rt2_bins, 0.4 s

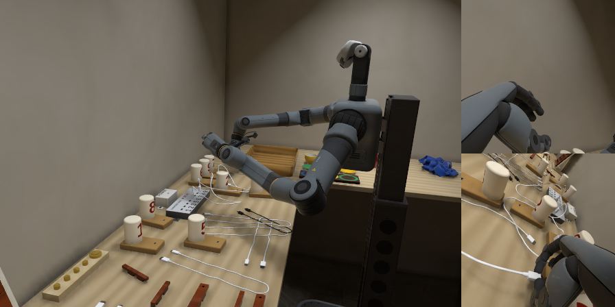R 620 -217 66, 0 -11 -99, 21 97 -11, 0, tips 16 34 107, 25 56 109, 6 45 64, -13 42 57. L 596 101 258, 32 -87 -37, -83 -7 -56, 34, tips 17 -22 123, 26 -72 124, 6 -72 125, -13 -40 67. Base. Camera 48 1438 607, 32 -91 -26, -94 -34 3

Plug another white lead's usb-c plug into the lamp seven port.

0 121 152 150 76 125 63 255 128 128 128 128 128 128 128 128 128 128 128 128 128 128 128 128 128 128 165 128 128 128 128 128 128 128 128 128 128 128 128 128 128 128
